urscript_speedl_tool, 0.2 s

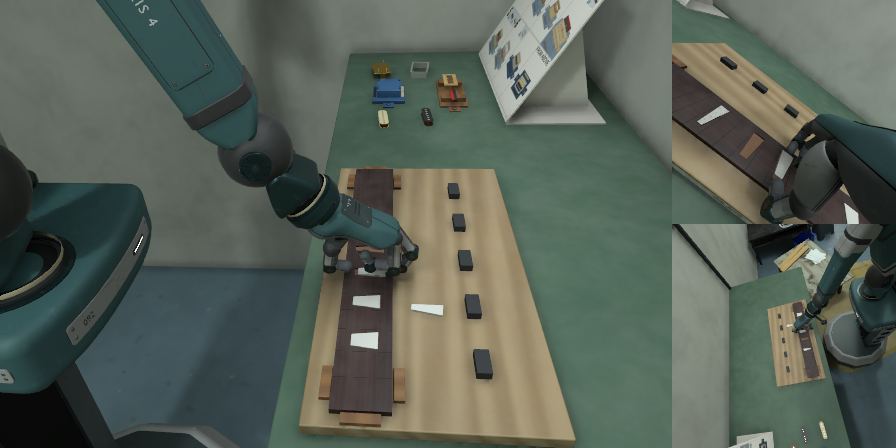R 21 452 516, 0 99 14, 100 1 -7, 25, tips 16 19 107, 16 75 107, 6 44 74. Base. Camera 470, -3 58 81, 100 5 0

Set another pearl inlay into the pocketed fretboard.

speedl(in_tool([0.003, -0.019, 0.002, 0.04, -0.02, 0.03]), a=5)
rq_move(188)
set_thumb([0.000, 0.000, 0.000])
set_index([0.000, 0.000, 0.000])
set_middle([0.000, 0.000, 0.000])
set_base([0.000, 0.000, 0.00])
